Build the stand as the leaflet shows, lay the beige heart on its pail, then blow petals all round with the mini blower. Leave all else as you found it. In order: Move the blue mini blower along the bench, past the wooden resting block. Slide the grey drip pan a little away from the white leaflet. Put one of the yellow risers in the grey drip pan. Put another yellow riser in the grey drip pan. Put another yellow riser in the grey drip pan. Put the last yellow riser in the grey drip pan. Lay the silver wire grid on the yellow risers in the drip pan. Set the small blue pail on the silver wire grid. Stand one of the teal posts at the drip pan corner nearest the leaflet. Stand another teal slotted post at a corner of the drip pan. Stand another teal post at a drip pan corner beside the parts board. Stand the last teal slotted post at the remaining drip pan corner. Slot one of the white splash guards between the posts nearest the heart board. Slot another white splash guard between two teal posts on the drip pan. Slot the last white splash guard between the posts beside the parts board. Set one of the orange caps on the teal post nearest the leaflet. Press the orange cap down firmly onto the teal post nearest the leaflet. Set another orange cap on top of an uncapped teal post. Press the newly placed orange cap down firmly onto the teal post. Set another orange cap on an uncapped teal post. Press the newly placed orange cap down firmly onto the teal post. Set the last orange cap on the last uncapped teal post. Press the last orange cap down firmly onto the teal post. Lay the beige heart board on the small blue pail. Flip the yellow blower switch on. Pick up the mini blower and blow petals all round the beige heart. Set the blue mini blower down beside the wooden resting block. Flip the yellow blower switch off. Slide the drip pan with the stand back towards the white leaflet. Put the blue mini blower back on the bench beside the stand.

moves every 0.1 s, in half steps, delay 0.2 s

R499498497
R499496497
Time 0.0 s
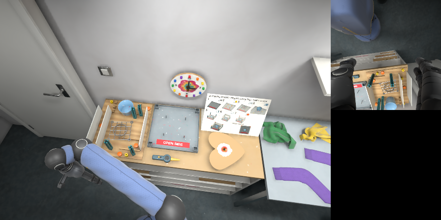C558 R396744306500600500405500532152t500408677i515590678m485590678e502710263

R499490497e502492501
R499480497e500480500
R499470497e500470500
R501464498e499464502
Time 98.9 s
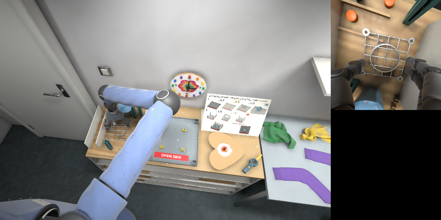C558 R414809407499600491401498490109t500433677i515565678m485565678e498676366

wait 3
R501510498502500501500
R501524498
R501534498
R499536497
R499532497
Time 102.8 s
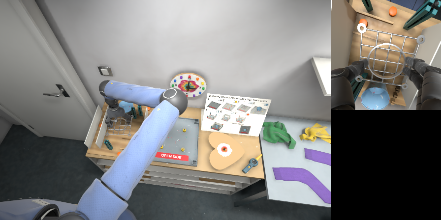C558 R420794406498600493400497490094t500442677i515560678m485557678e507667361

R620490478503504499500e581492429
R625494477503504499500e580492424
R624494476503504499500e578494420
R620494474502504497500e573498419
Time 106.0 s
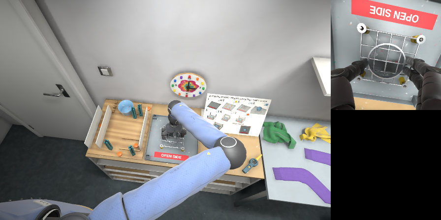C558 R512815390501600500400501501094t500442677i515560678m485557678e555673309

R498498499
hold
R498496499
R498498499t500511499i500491500m500491500
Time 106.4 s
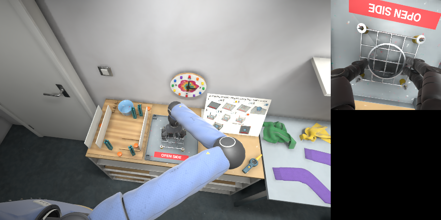C558 R512817390501600500400501501094t500442677i515560678m485557678e554674309

Rt500504500i500497500m500497500
Rt500499500i500501500m500501500
Rt500498500i500502500m500502500
Rt500497500i500503500m500503500
Rt500498500
hold
Rt500499500i500499500m500501500
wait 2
R498470499
R496442499t500496500i500503500m500505500e506476492
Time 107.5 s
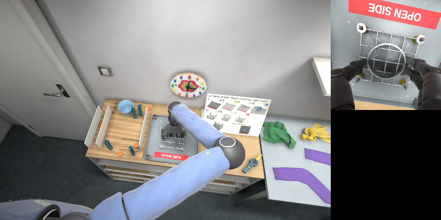C558 R512818390501600500400501501102t500437677i515562678m485561678e554674309

R484420506t500488500i500512500m500513500
R469412517t500487500i500513500m500514500
R447420534m500509500e479470537
R425436548e464474563
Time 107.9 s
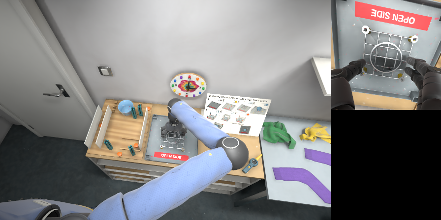C558 R511807391501600501400501501111t500432677i515566678m485566678e556669307

R405452560e451482581
R397464565e445488586
R392468568e438490589
R391470566e431492589
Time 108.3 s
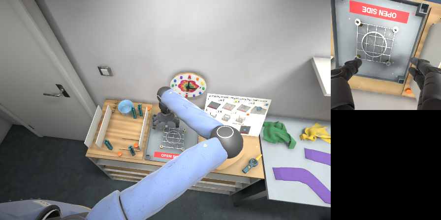C558 R496793401501600500400501501129t500424677i515575678m485575678e549663318

R392470568e430492583
R390468570502502501500e423496583
R392468568e422496577
R393468567e416494576
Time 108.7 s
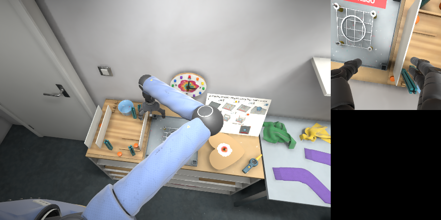C558 R472787416501600500400501502129t500423677i515575678m485575678e533660338

R392468568e410492574
R392470568502500501500e402480571
R394474565e399468564
R401480562502500501500e401482558
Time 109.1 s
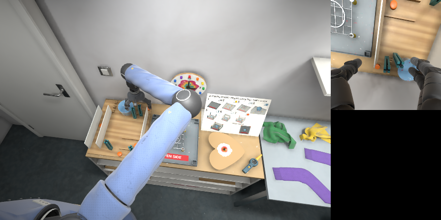C558 R449781432501600500400501502129t500423677i515575678m485575678e514658355

R419504551
R437532539
R460562523
R479578512
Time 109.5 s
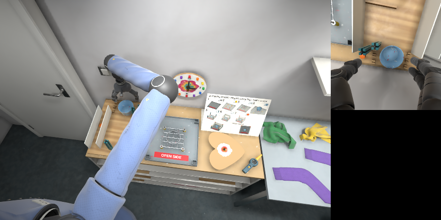C558 R428778445500600500400500503129t500423677i515575678m485575678e493654367

R492574502
R497550498e491534506
R498524496
hold
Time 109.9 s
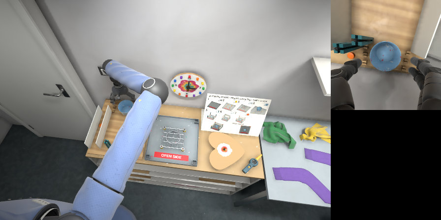C558 R422794450500600500400500503129t500423677i515575678m485575678e485665372

hold
hold
R498498499
hold
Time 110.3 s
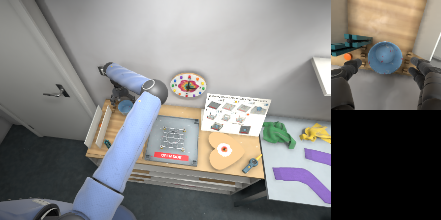C558 R422797449500600500400500503129t500423677i515575678m485575678e485666372

hold
hold
R499512497
R501528498
R501540498
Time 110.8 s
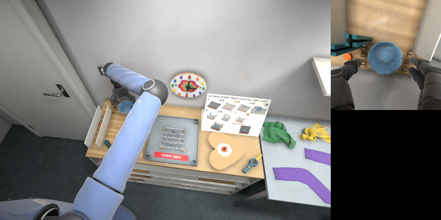C558 R422797449500600500400500503129t500423677i515575678m485575678e485667372

R501540498500500500500t500507500i500495500m500497500
R498536496i500494500m500496500
R497528498i500494500m500496500
R498514499i500494500m500496500
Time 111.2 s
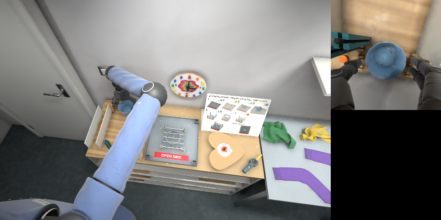C558 R422806449500600500400500503126t500425677i515574678m485575678e484672373

Ri500494500m500496500
Rt500501500i500494500m500496500
R498496496t500502500i500494500m500496500
Rt500503500i500494500m500495500
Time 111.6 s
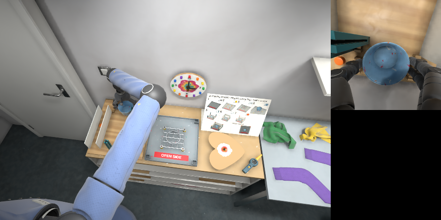C558 R422810450500600500400500503115t500430677i515566678m485569678e483675373

Rt500501500i500499500m500495500
Rt500498500m500495500
Rm500495500
Rt500502500i500498500m500499500
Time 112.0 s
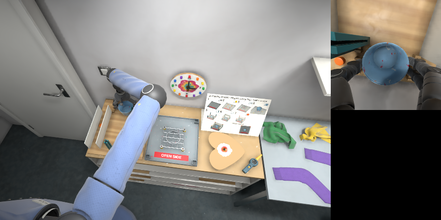C558 R422810449500600500400500503109t500431677i515563678m485563678e483675373

Rt500507500i500496500m500499500
Rt500510501i500494501m500497501
Rt500510501i500492501m500494501
hold
Rt500509500i500491500m500492500
hold
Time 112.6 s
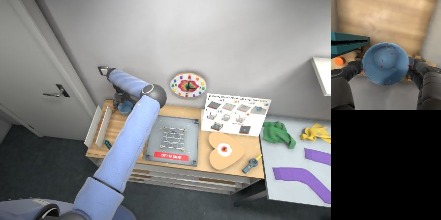C558 R422810449500600500400500503106t500433677i515562678m485562679e483675373

R498492499
R498470499e497484501
R497444498e502466501
R497410498e509450497
R498382499e509438494
R498366499e507430493
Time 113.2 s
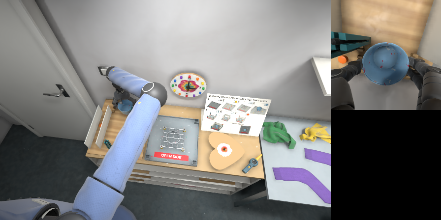C558 R422804449499600500400499503106t500433676i515562678m485562678e484670372

R498370496e507432490
R506380495e509432487
R515394489e509428484
R534426475e522432476
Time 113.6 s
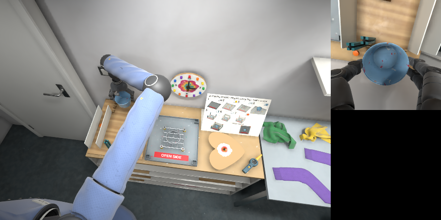C558 R422777449499600501400499503106t500433676i515562678m485562678e488655370

R552460460e541458470
R574498446e565494462
R588526440e580514455
R598542432e587522448
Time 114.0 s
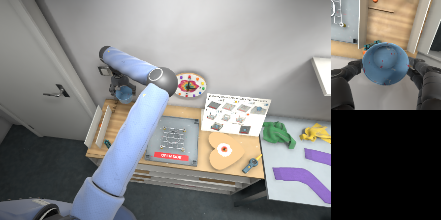C558 R428762445500600501400500503106t500433676i515562678m485562678e496640363

R598544429
R596544428
R596544428e586546436
R597544431e581542432
